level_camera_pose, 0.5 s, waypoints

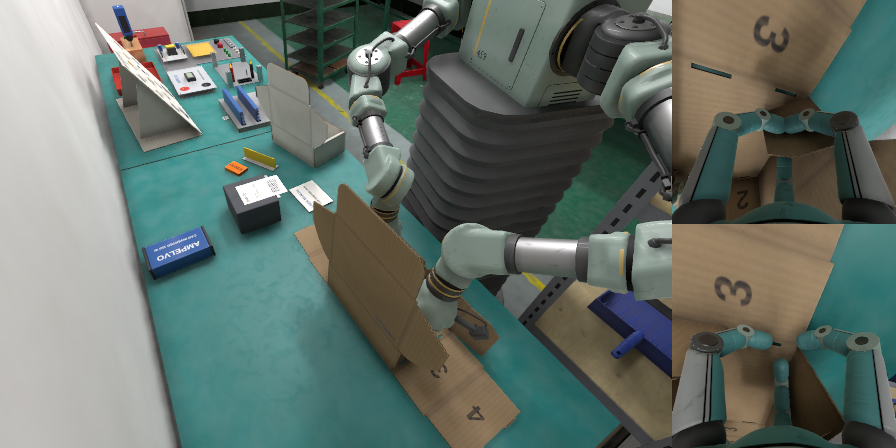R 114 647 508, 0 100 0, 95 0 30, 30, tips 0 -23 133, 20 12 133, -21 8 131. L 146 619 284, -29 94 -19, 0 -20 -98, 1, tips 0 7 130, 5 -3 130, -11 -6 133. Base. Camera 655, 2 72 69, 100 -3 0
R528662377500600500595500530030t500500500i500500500m500500500 L536655321471594481500480402001t500500500i500500500m500500500 B500500500

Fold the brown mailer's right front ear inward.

R518659377500600500597500526031t500500499i501500500m501506501 L537656321472594481499480402001t500488492i485508487m520511484
